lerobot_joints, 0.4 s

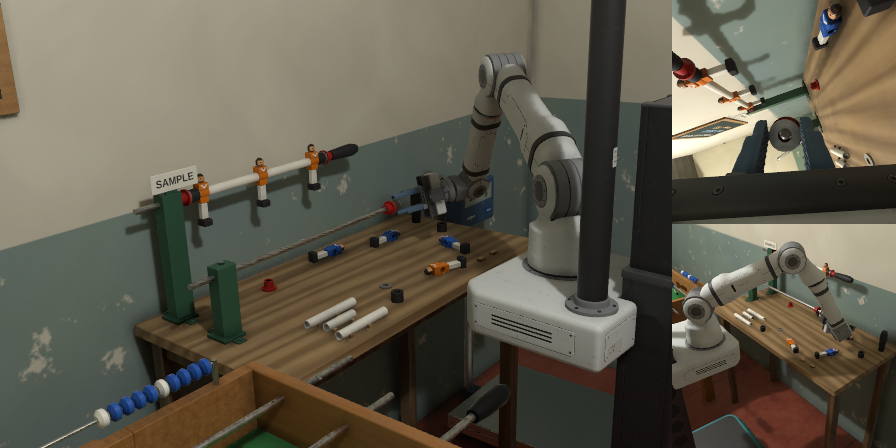R joints 35 57 95 -103 -88 -50, 612 -126 140, 42 90 -13, -26 -2 -97, 31. Torso joints 526. Base. Camera -644 1293 692, 69 -65 -30, -70 -71 -5
{"j1.pos": 35.4, "j2.pos": 57.5, "j3.pos": 94.8, "j4.pos": -102.7, "j5.pos": -88.4, "j6.pos": -49.7, "grip.pos": 28, "t1.pos": 525.7, "forward.pos": 0.0, "left.pos": 0.0, "turn_left.pos": 0.0}

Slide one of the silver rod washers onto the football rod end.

{"j1.pos": 34.3, "j2.pos": 56.9, "j3.pos": 96.4, "j4.pos": -101.6, "j5.pos": -87.7, "j6.pos": -50.5, "grip.pos": 23, "t1.pos": 525.7, "forward.pos": 0.0, "left.pos": 0.0, "turn_left.pos": 0.0}
